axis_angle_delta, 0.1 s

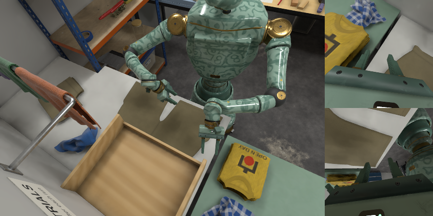R 396 -193 123, -15 55 -82, -97 -25 1, 51. L 653 44 124, 73 10 -68, 12 -99 -1, 51. Base. Camera 957 17 999, -47 -25 -85, -29 95 -12

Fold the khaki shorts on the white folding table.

right position: 0.0 0.0 -1.9; rotation: 0.22 0.01 0.97 0.1
left position: 0.0 0.0 -1.9; rotation: 0.22 -0.93 0.30 0.2
